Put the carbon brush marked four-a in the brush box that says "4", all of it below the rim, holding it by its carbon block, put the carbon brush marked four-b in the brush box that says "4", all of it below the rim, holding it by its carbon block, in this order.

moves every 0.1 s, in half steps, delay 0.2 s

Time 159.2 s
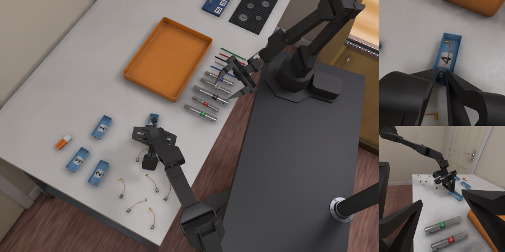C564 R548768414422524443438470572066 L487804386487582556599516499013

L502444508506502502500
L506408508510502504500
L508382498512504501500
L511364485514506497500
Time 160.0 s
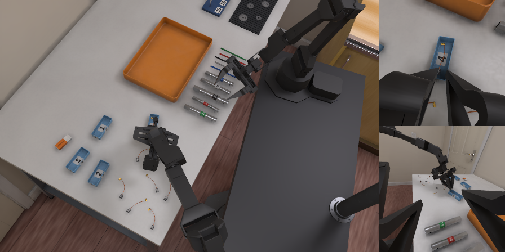C564 R548768414422524443438470572066 L490797383492582556599512496013

L493424388541484474500
L496430378541474478513
L498436372539464486500
L501444366532456494500
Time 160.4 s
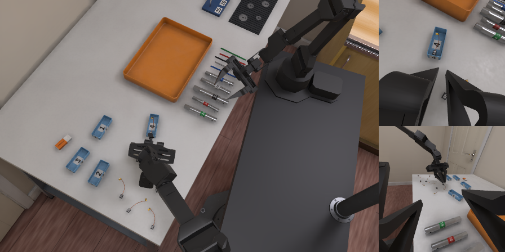C564 R548768414422524443438470572066 L491793370506576565600497494013

L501452362524450501500
L503462364516448507500
L504476378506452510500
L505492400498460510500
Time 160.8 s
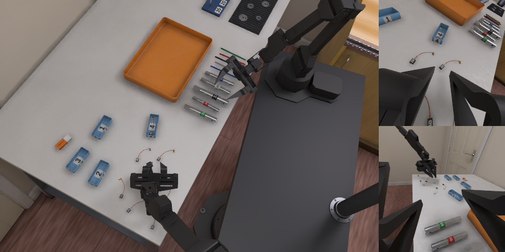C564 R548768414422524443438470572066 L493791347498563577599489512026

L501516436492472504500
L499532472492482500500
L498528498494490500500
L500528506494496498500
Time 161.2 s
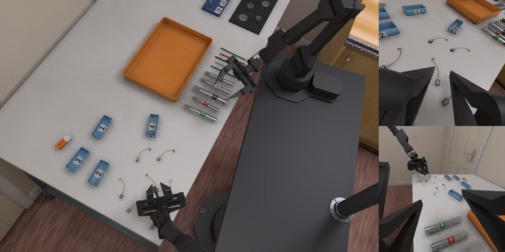C564 R548768414422524443438470572066 L494793331480564574595493531026

L500518508
L498504510
hold
hold
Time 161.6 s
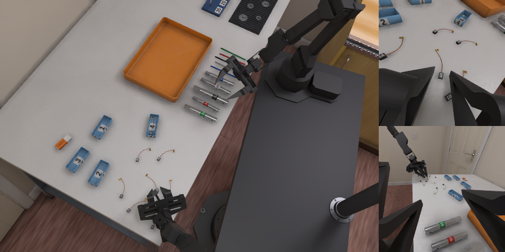C564 R548768414422524443438470572066 L494800329477568570593493537026

hold
hold
L498496510502500502500
L497502512500500502500
L499510514496500502500
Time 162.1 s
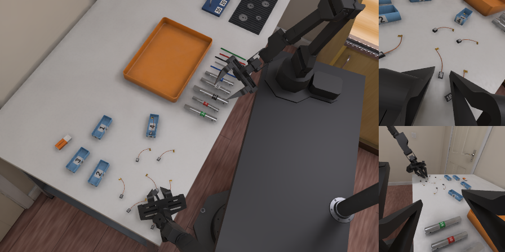C564 R548768414422524443438470572066 L494800329478568569593493537026

L499514516494500502500
L499514516494500502500
L497514514496500502500
L497508512
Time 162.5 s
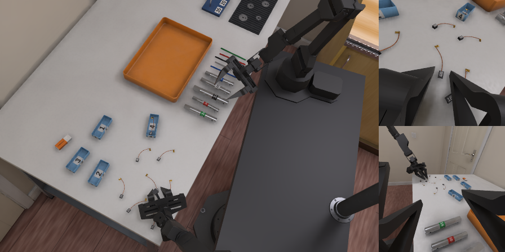C564 R548768414422524443438470572066 L494803329477570568593494537026

L495504512500500502500
hold
hold
hold
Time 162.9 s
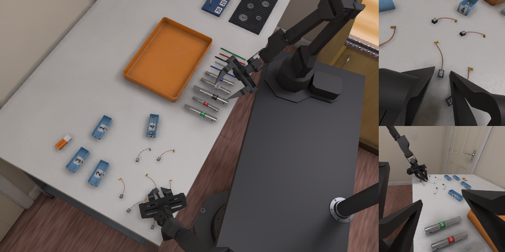C564 R548768414422524443438470572066 L494806330477572565593495537026

hold
L496490508502500502474
hold
hold
hold
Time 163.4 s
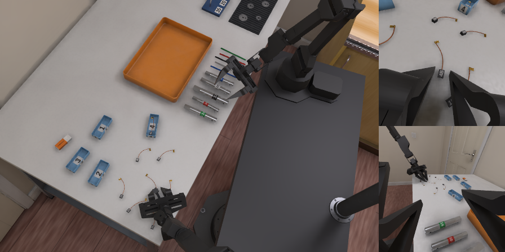C564 R548768414422524443438470572066 L494806330477572565593495537011

hold
hold
L493468512506500504500
L491444516510498506500
L487418519514498509500
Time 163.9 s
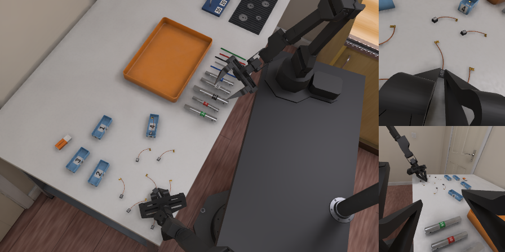C564 R548768414422524443438470572066 L494806330477573565593495537008

L485388523519498511500
L479360529525498515500
L476348537527500517500
L477364561527506515500
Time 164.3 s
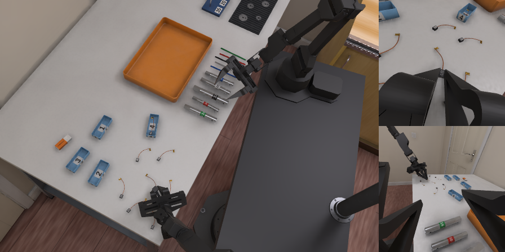C564 R548768414422524443438470572066 L494800331476570567592495538008

L482388589523514511500
L488416616519524511500
L496442632514532509500
L497470636506536510500
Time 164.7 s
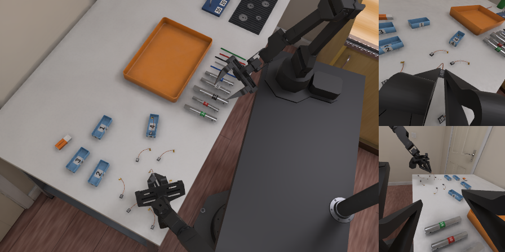C564 R548768414422524443438470572066 L491787337474562574593495537008

L499480636502536510500
L498480632499534514500
L500480630497532516500
L502478632497528520500
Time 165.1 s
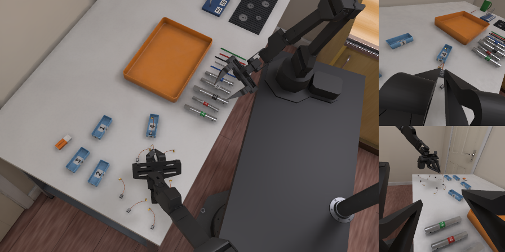C564 R548768414422524443438470572066 L490781360486558580598497520008

L504480632495524524500
L506484624495518526500
L507490610493512526500
L506500584493508522500
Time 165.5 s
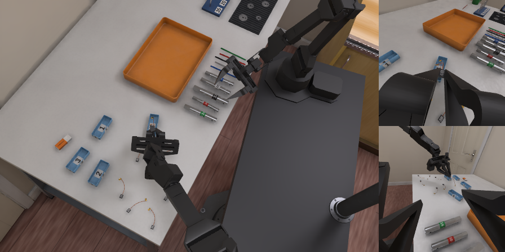C564 R548768414422524443438470572066 L490780379492560580600505506008

L505508558491504518500
L502508534493502512500
L501502520496500508500
L499492512
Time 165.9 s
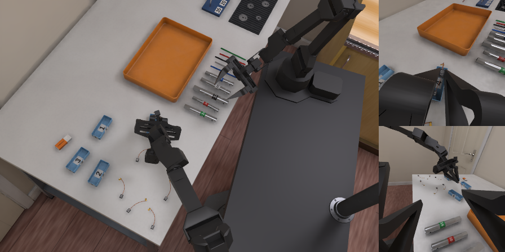C564 R548768414422524443438470572066 L491784391489564576599515502008

hold
L500480508502502502500
hold
hold
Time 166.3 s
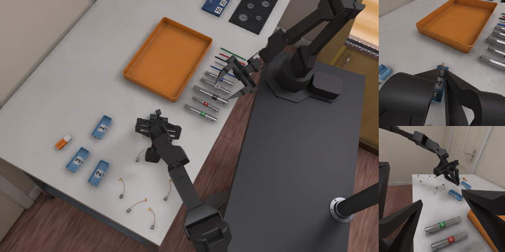C564 R548768414422524443438470572066 L491786392488566575599517501008

L500476506
hold
hold
hold
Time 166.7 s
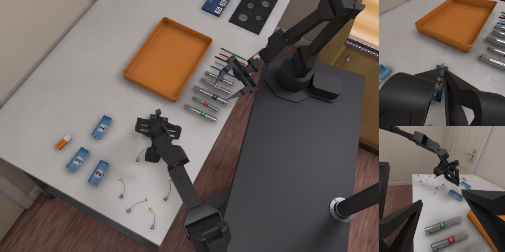C564 R548768414422524443438470572066 L491786392489566574599516500008

hold
L498486502504502502500
L494496498502504502500
L490504496500506502500
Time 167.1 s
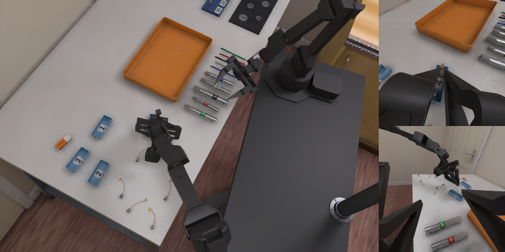C564 R548768414422524443438470572066 L491786392489566574599516500008

L486512495498506502500
L486520493494504500500
L486520495492502502500
L484514493490500502500
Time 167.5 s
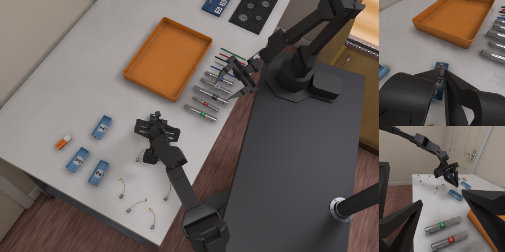C564 R548768414422524443438470572066 L490790391491568573598517497008

L481510487488500503500
L479504483488498503500
L479502481486496503500
L483502485488496503500
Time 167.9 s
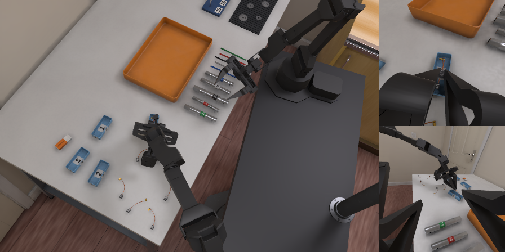C564 R548768414422524443438470572066 L489796389491573568599516495008

L486504491488498503500
L490504498490498504500
L494506502492498504500
L498500506
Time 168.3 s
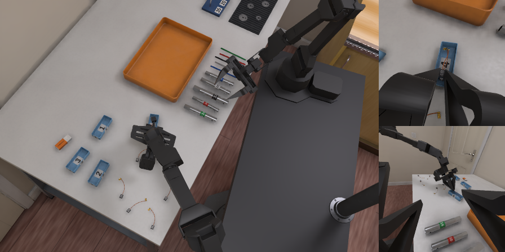C564 R548768414422524443438470572066 L487800386490579561598516495008

L500496508
L500488508502500502500
L500484508502500502500
hold
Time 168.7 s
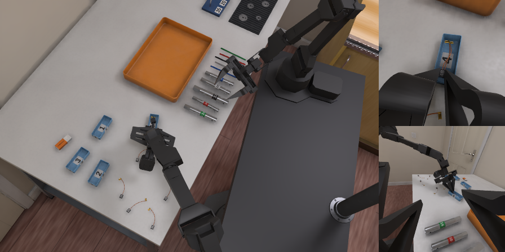C564 R548768414422524443438470572066 L487803386489581557598517495008

L500478510
hold
hold
L500478508504500502510
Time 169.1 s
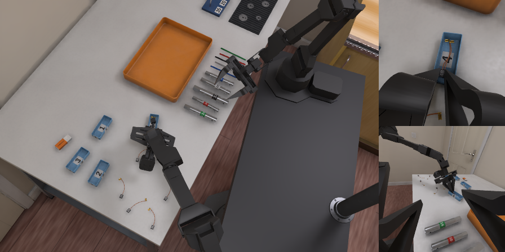C564 R548768414422524443438470572066 L487804386489582556598517495008

L500478508504500502505
hold
hold
hold
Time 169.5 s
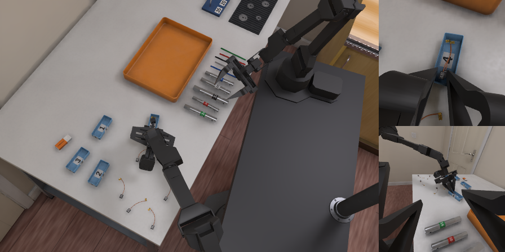C564 R548768414422524443438470572066 L487804386489582556598517495015

hold
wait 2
L504446510506500502500
L506414510510502504500
L510390508
